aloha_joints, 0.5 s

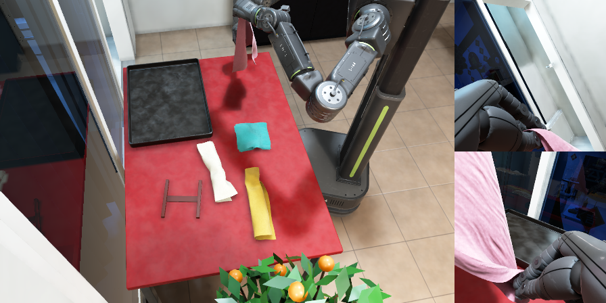R joints 55 40 -74 98 72 -31 25, 522 -14 157, -14 50 -85, 83 52 18, 0, tips 13 34 106, 20 38 104, 6 43 107, -9 36 47, -18 35 43. L joints 56 71 -43 130 66 -37 42, 496 153 422, 36 -52 -77, -76 32 -57, 0, tips 11 -34 105, 21 -41 105, 3 -40 106, -8 -36 47, -18 -35 43. Torso joints 759. Base. Camera 293 1263 1161, 13 -58 -81, -97 -23 1
[0.976, 1.245, -0.751, 2.273, 1.143, -0.638, 0.737, 0.00, 0.011, -0.034, 0.105, 0.021, -0.041, 0.105, 0.003, -0.040, 0.106, -0.008, -0.036, 0.047, -0.018, -0.035, 0.043, 0.960, 0.695, -1.298, 1.706, 1.260, -0.548, 0.443, 0.00, 0.013, 0.034, 0.106, 0.020, 0.038, 0.104, 0.006, 0.043, 0.107, -0.009, 0.036, 0.047, -0.018, 0.035, 0.043, 0.759, 0.000, 0.000, 0.000]

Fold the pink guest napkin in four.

[0.974, 1.246, -0.752, 2.273, 1.143, -0.635, 0.736, 0.00, 0.013, -0.048, 0.100, 0.018, -0.036, 0.104, 0.004, -0.033, 0.103, -0.008, -0.036, 0.047, -0.018, -0.034, 0.043, 0.973, 0.767, -1.266, 1.682, 1.561, -0.550, 0.219, 0.38, 0.013, 0.018, 0.105, 0.020, 0.061, 0.105, 0.005, 0.061, 0.105, -0.008, 0.035, 0.053, -0.018, 0.034, 0.048, 0.761, 0.000, 0.000, 0.000]
